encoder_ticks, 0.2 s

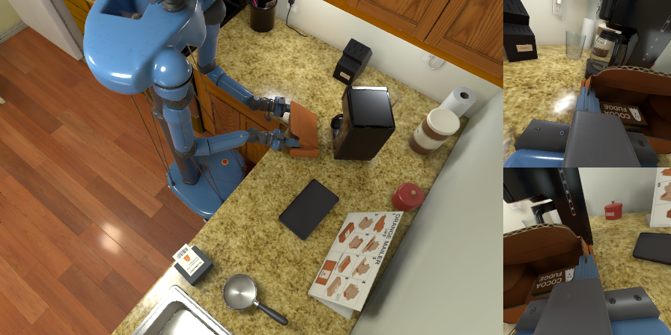R joints -31 -11 98 -72 -24 78, 538 -41 107, 98 13 -18, 12 -99 -4, 2. L joints -25 -19 104 -79 -36 86, 508 157 109, 97 18 -17, 19 -98 4, 2. Torso joints 816. Base. Camera 476 -874 1458, -8 44 -90, 97 22 2
1693,1922,3160,1224,1769,2930,2,1765,1837,3233,1151,1643,3021,2,816,0,0,2048

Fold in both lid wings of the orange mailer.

1690,1923,3144,1163,1771,2995,0,1764,1838,3218,1122,1646,3055,0,815,0,0,2048
